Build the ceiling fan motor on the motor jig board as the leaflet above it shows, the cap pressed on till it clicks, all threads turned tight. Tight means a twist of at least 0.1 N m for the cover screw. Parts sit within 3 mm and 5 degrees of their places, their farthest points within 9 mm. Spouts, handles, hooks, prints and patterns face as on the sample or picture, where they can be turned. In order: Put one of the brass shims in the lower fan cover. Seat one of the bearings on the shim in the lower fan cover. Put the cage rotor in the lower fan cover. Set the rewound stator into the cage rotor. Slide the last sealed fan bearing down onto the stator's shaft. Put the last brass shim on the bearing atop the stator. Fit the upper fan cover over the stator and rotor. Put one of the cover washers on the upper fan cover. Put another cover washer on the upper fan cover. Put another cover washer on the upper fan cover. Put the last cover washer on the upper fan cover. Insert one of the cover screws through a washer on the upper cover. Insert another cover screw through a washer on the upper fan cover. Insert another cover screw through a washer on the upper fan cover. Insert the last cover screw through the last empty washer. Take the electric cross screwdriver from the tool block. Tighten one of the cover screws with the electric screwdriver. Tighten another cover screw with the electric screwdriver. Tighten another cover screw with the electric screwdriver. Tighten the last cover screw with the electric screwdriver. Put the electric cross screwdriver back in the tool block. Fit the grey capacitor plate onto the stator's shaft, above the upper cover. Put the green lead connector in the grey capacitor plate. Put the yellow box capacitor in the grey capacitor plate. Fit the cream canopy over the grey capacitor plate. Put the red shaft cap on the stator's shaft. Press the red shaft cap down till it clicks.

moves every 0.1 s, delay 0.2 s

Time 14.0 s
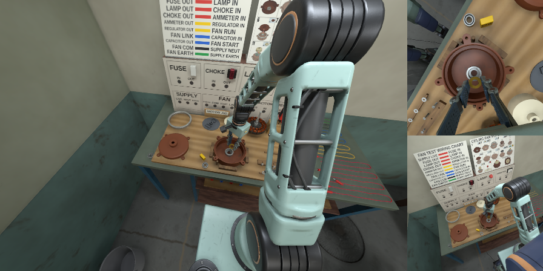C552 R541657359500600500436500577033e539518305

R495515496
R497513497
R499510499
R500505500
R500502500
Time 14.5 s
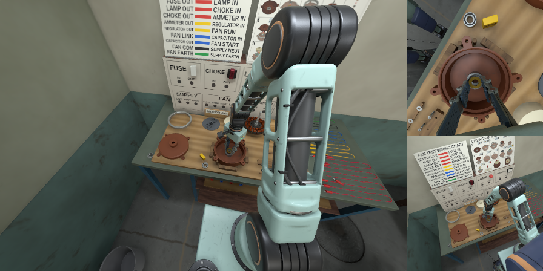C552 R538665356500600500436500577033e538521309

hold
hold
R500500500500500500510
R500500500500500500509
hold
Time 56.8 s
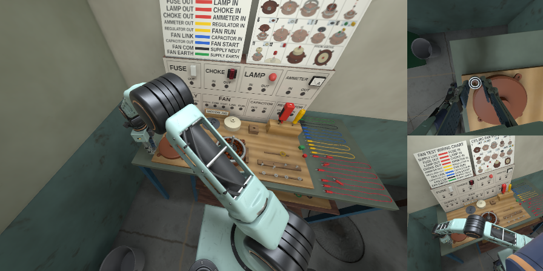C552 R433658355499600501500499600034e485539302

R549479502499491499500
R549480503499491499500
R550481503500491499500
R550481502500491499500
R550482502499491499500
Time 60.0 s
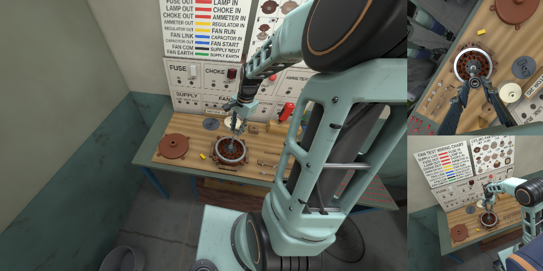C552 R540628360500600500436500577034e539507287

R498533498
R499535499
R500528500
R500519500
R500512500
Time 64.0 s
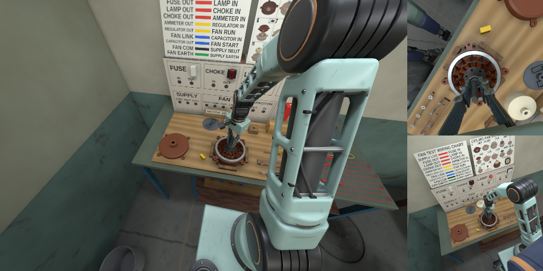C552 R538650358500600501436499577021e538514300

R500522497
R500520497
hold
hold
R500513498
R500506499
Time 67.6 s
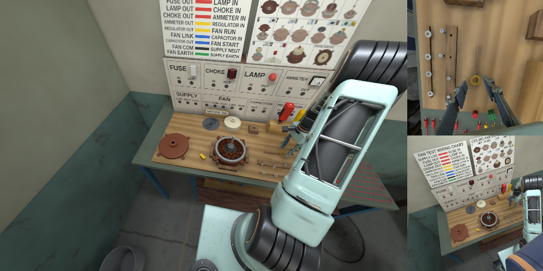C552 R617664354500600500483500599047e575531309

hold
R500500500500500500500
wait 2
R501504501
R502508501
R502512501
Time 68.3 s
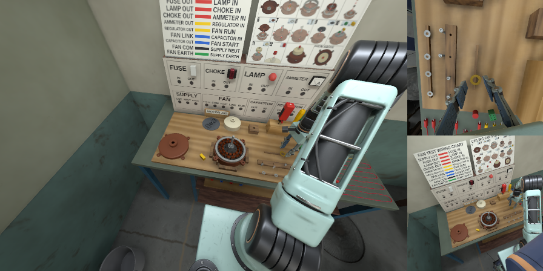C552 R617664354500600500484500599047e575531309

R501513501
R501511501
R500508500
R500504500
hold
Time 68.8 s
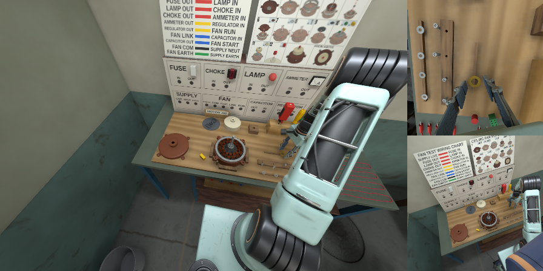C552 R618670355500600500484500599047e577535312

hold
R500500500500500500483
hold
hold
hold
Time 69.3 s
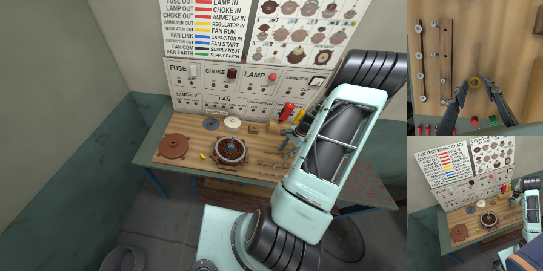C552 R618671355500600500484500599041e577535312

hold
hold
R500500500500500500494
hold
hold
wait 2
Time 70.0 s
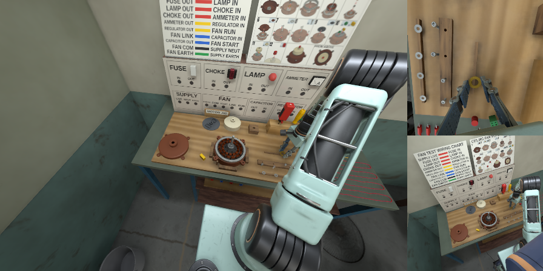C552 R618671355500600500484500599033e577535312

R499492500500499500500
R496483500
R484474500500496500500
R470470500499493500500
R460468502499491500500
R455469502499491500500
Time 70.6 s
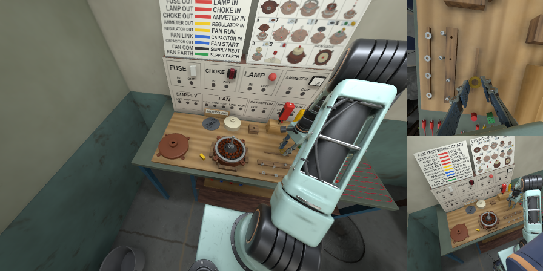C552 R613662355500600501479499598033e574530309

R453471501499491501500
R452471501500490501500
R452473501500490501500
R452473501499490500500
R451474502499491500500
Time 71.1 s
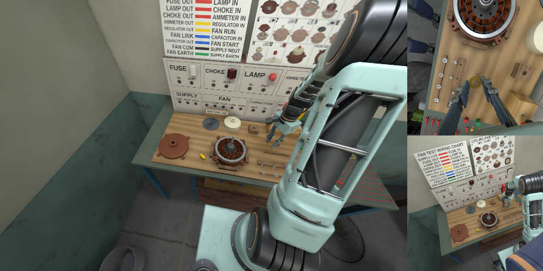C552 R586644356500600501461500592033e555515298

R451475502499491501500
R451477502500490501500
R450479502500490501500
R451482501500491500500
R455486502500492500500
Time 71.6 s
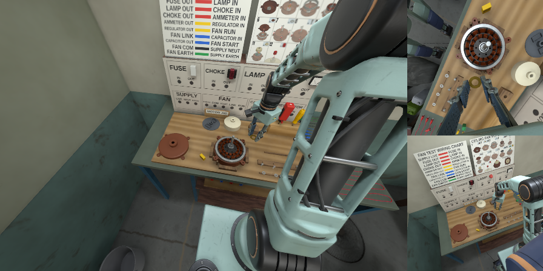C552 R561632357500600500446500584033e545509289

R468495501499494501500
R481502501499496501500
R492504501
R497502501
R499501500
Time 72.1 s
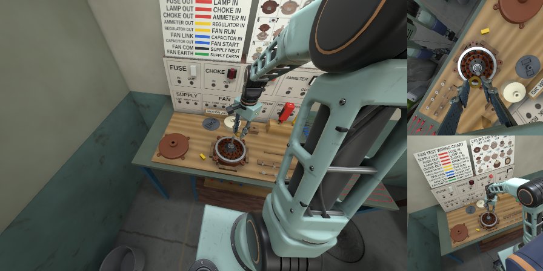C552 R543628357500600499436501577033e540507285

hold
hold
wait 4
R493502500
R486507500
R487518499
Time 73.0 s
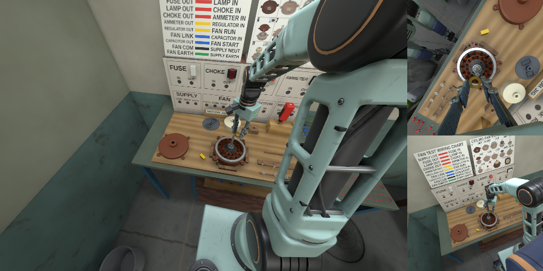C552 R542629357500600500437500577033e539507286

R493528499
R498533500
R499533500
R500526500
R500517500
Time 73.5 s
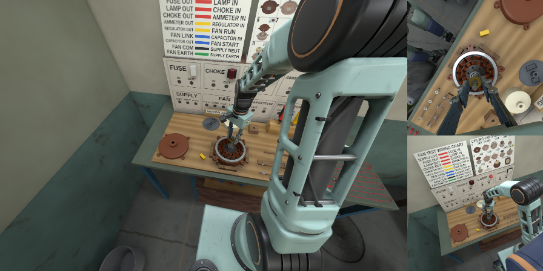C552 R538643357500600499437501577033e538511295

R500511500
R500509500
R500508500
R500508500
hold
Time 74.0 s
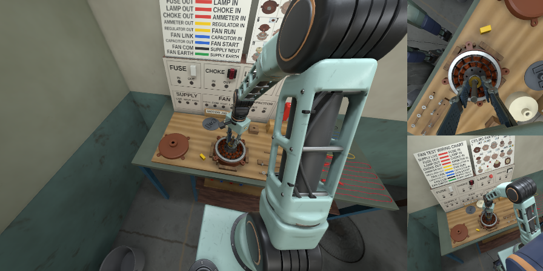C552 R538650357500600499437501577033e538514299

hold
hold
hold
R500500500500500500511
hold
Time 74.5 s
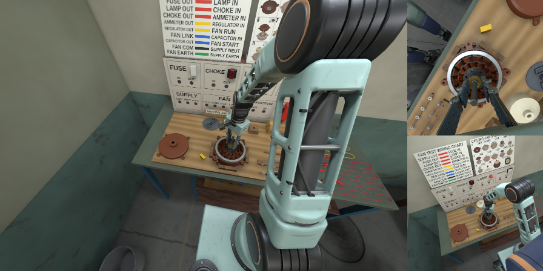C552 R538651357500600500437500577033e538514300

hold
hold
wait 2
R499493500
R496486498
R483484492501499500500
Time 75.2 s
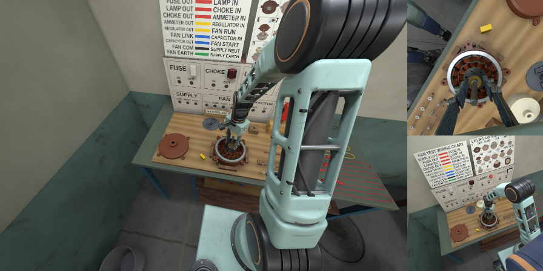C552 R538651357500600500437500577045e538514300

R468487486500499500518
R456492484
R451497485500500500500
R449500488500499500500
R448501491
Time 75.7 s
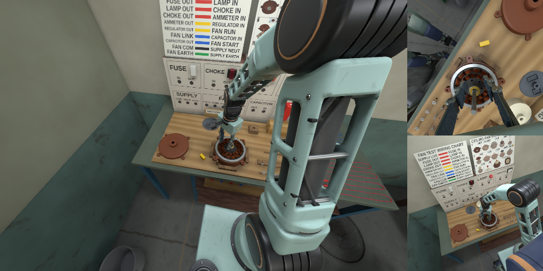C552 R526644352500600500436500577050e533510293

R447503496
R447504501
R448505507500499501500
R449506512
R450508516
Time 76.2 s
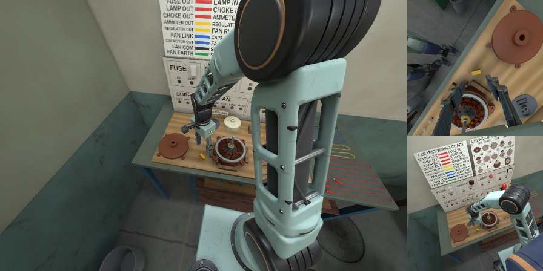C552 R497645348501600500435501576062e522512293

R452509520501499500500
R454509524
R456510527
R461511529
R467512527
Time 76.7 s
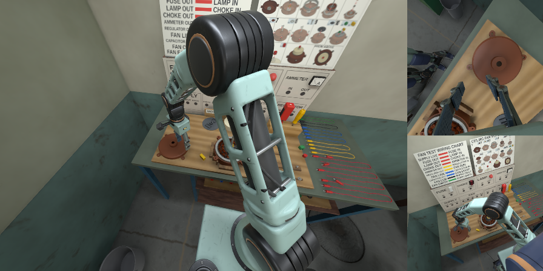C552 R470650358501600500434501575062e507523302

R478511519501499501500
R488509511
R495505505
R498502503
hold
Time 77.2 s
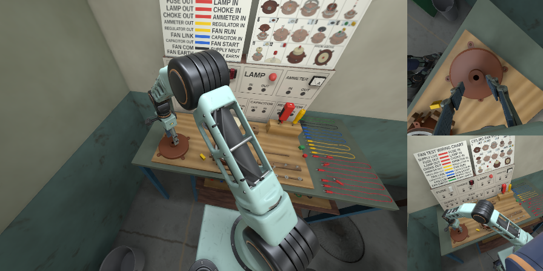C552 R455656369501600500433501575062e498536311

hold
hold
hold
hold
R500507498
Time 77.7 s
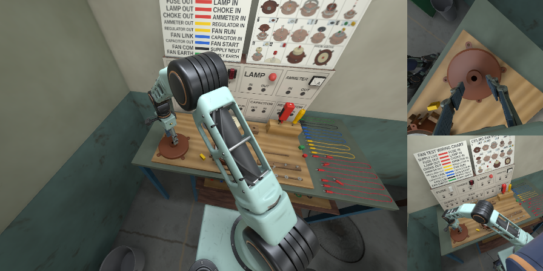C552 R454656370500600500433500575062e498536311

R500514497
R500517498499500500500
R500514500
R500513500e501506506
R500510500
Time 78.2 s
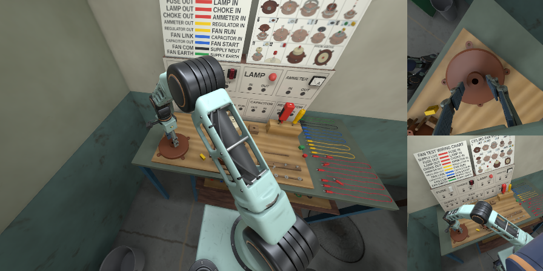C552 R455662369500600500433501575062e497539313

R500506500
hold
hold
R500500500500500500460
R500500500500500500460
R500500500500500500460
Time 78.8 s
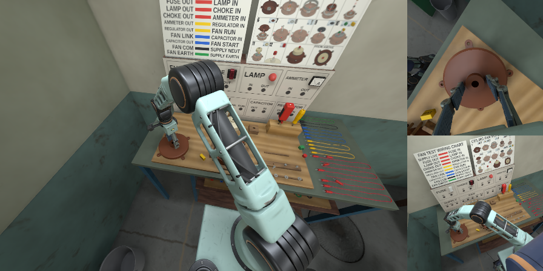C552 R454665369500600500433500575062e497541314

R500500500500500500460
R500500500500500500490
R500500500500500500490
R500500500500500500490
hold
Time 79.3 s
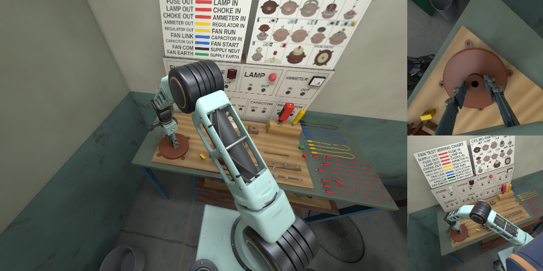C552 R454665369500600500433500575049e497541314

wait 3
R500493500
R500484500
R503470500
R508460499
R518455497
R527455496500501500500
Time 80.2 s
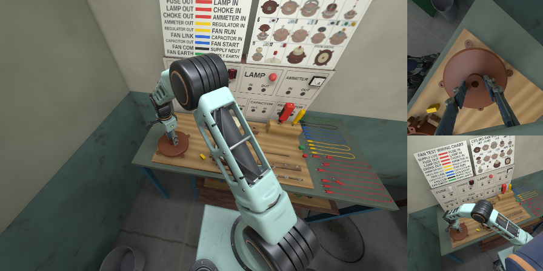C552 R456657369500600500433500575049e499537312

R534459495
R539464494
R543468494
R546471493499501500500
R548476492
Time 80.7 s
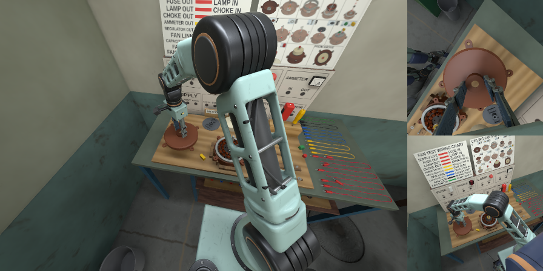C552 R472635366500600500434499575049e511522302

R549479493500501499500
R549481493500501499500
R550483492
R551486492
R553488493499501499500
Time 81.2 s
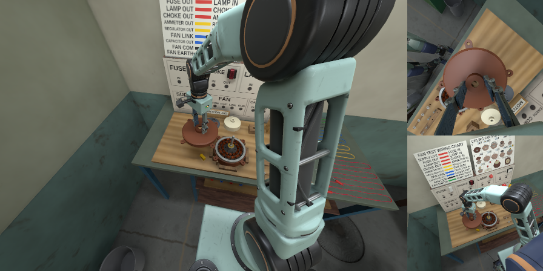C552 R501623362499600500435499576049e527509289

R551490492
R551493492500501500500
R549497492500501500500
R544501493
R530505496
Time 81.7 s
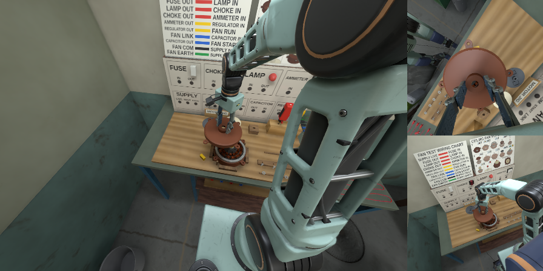C552 R527619358499600500436499577049e534506282

R515507498
R506505499
R503502500
hold
hold
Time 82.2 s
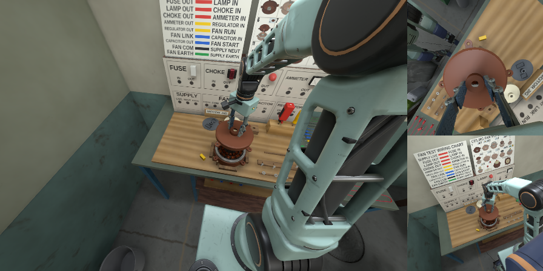C552 R539622357500600500436500577049e538505282

hold
hold
R499508500
R499518500
R500527499
R500530500500501500500
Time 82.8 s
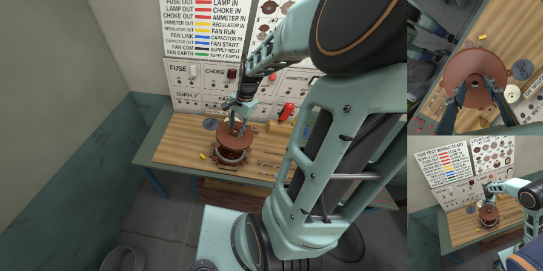C552 R538625357500600500436500577049e538506283

R500532500
R499532499
R499528500
R500522500
R500516499
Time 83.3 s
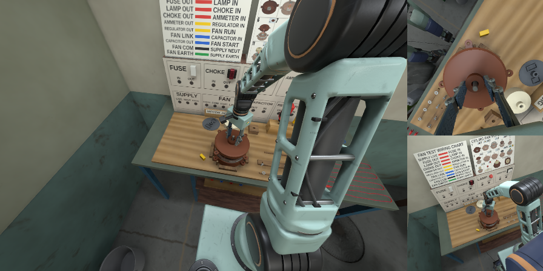C552 R538642357500600500437500578049e537510292

R500511499
R500508500
R500507501
R500504500
hold
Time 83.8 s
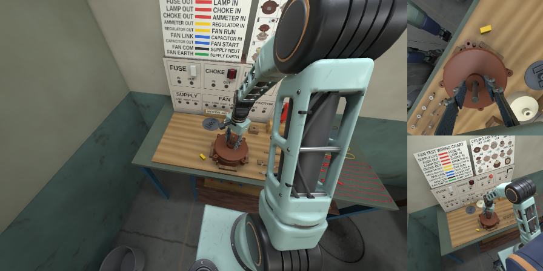C552 R538651357500600500437500578049e537514299

hold
R500502500
R500504500
R500508499
R500511499
R500514499
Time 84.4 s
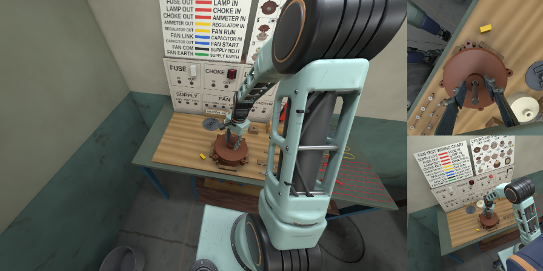C552 R538651357500600500437500578049e537514300

R500515498
R500516498499499499500
R500519498
R500522497
R500523497
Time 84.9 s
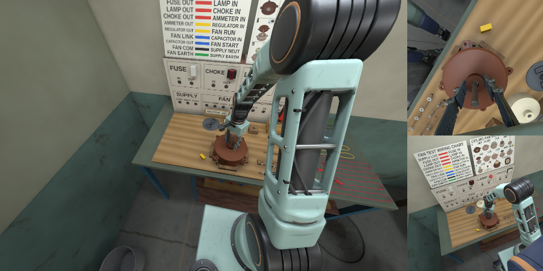C552 R538652358501600501437500578048e537515302

hold
hold
R500514498
R500510498
R500506499
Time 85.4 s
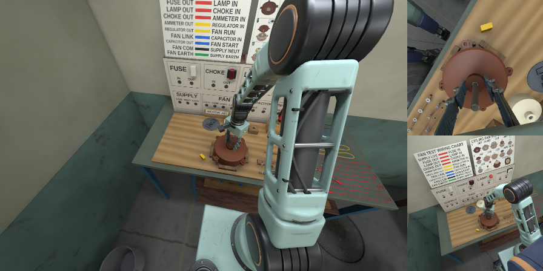C552 R538654358500600501437500577048e537515303

R500502499
R500501499
hold
hold
R500499500500500500500
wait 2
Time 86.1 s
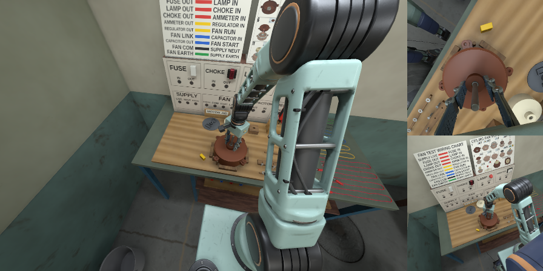C552 R538654357500600501437499577048e537515301

hold
R500500500500500500514
hold
hold
hold
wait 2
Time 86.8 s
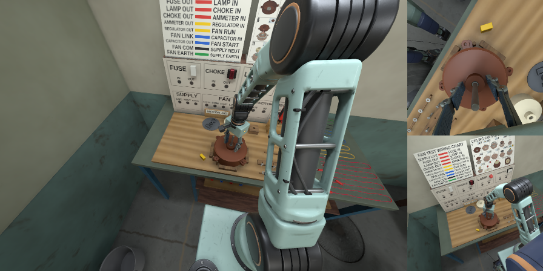C552 R538654357500600501437500577062e537515301

R500499500
R500497500499500499460
R500498500499500499460
R500500500500500500460
R501500500500500500460
R500500500500500500490
R500500500500500500490
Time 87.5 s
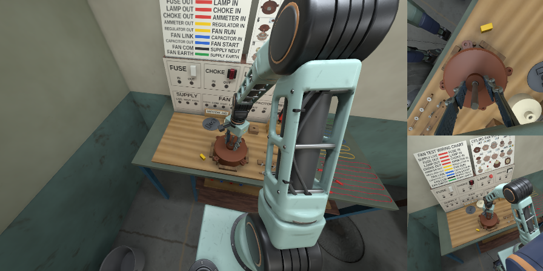C552 R538653357501600500437501577048e536515301

R500500500500501500490
R500500500500502500500
R500500500500504500500
R500500500500505500500
R500500500500505500500
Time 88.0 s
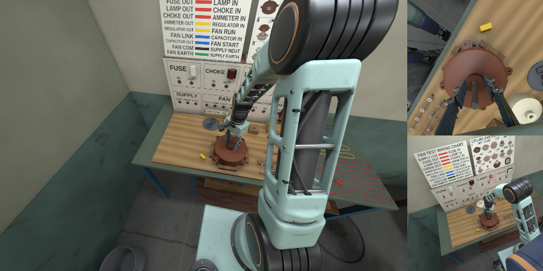C552 R538653357501600500439500579048e536515301

hold
R500500500500501500500
hold
hold
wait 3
R500500500500500500514
